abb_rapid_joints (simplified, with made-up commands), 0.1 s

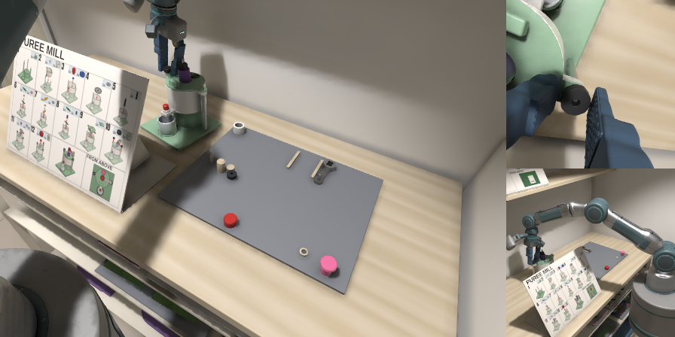R joints -24 55 56 10 66 17, 692 333 159, 0 17 -99, -5 98 17, 30. Torso joints 234. Base. Camera 113 -322 546, 64 36 -68, 54 -84 6
MoveAbsJ [-23.7,54.8,55.8,9.8,65.7,17.0], v10, fine, tool0;
g_MoveTo 30.3;
Set_torso [234.1];
Set_base [0.0,0.0,0.0];

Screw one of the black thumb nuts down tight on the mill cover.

MoveAbsJ [-23.4,55.5,54.4,10.7,68.2,5.6], v60, fine, tool0;
Set_base [0.1,0.0,0.0];
